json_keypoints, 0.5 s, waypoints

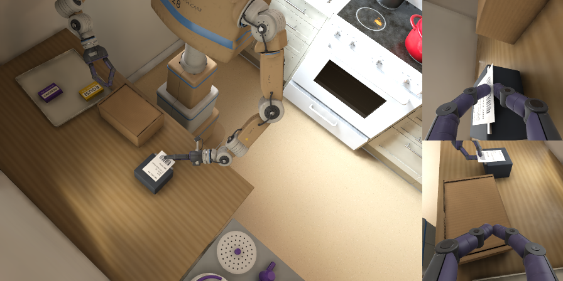R 412 -118 205, 21 70 -69, 97 -25 4, 0, tips 0 -7 146, 0 6 146. L 440 246 78, 60 -75 -28, -42 0 -91, 0, tips 0 6 146, 0 -10 147. Base. Camera 828 541 1286, -42 -16 -89, -63 76 16
{"right": {"points": [386.7, -202.0, 287.4, 401.9, -115.8, 204.7, 421.2, -120.8, 205.5], "thumb": [0.0, -7.4, 145.6], "index": [0.0, 6.2, 146.4]}, "left": {"points": [368.5, 336.3, 111.5, 436.2, 246.3, 68.7, 444.6, 246.3, 86.9], "thumb": [0.0, 6.3, 146.3], "index": [0.0, -10.0, 146.6]}, "base": [0.0, 0.0, 0.000]}

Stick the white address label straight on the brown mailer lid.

{"right": {"points": [386.9, -202.0, 287.4, 402.0, -115.9, 204.6, 421.4, -120.9, 205.4], "thumb": [0.0, -5.0, 144.6], "index": [0.0, 2.5, 144.8]}, "left": {"points": [368.4, 336.1, 111.3, 436.1, 246.2, 68.5, 444.5, 246.1, 86.6], "thumb": [0.0, -4.4, 140.1], "index": [0.0, 6.0, 138.6]}, "base": [0.1, 0.0, 0.000]}
